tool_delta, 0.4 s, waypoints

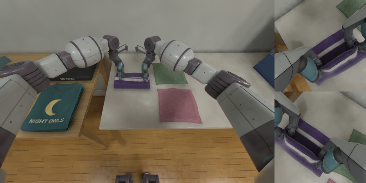R 58 574 528, -4 68 -73, -7 73 68, 6, tips 24 46 152, 30 72 154, 6 72 152. L -128 572 537, 4 69 -73, -7 -72 -69, 6, tips 22 -44 153, 30 -70 153, 6 -71 153. Base. Head 0 54. Camera 624, 0 81 58, 100 0 0

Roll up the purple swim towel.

R499508500500500500495t500520493i499487495m500497500 L500492500500500500494t502479492i500511496m500504499 B500500500 E500501
